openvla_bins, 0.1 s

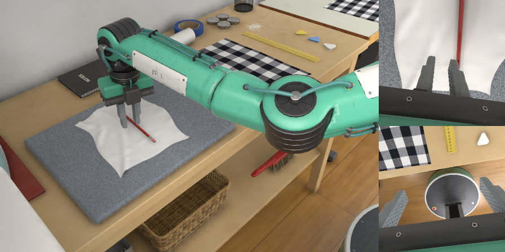R 380 -410 961, 4 77 64, 73 -46 51, 110. L -140 -14 839, -2 76 65, 88 -29 37, 21. Camera 590, -4 -77 -64

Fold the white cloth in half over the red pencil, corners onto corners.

128 128 128 128 128 128 255 127 137 117 116 144 137 49
